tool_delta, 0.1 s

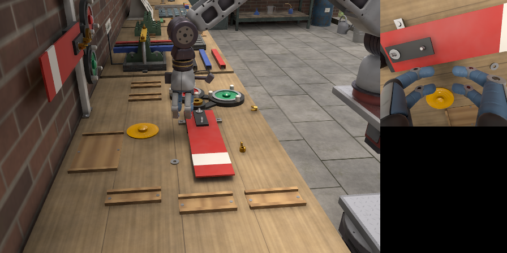R -24 450 929, 0 100 0, -9 0 -100, 30, tips 18 -23 130, 18 23 131, -18 23 130, -18 -23 130. Base. Camera 522, 0 47 88, 100 1 0

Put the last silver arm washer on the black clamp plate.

R491553501500501500500t500500500i500500499m500500500r500500500 B500500500
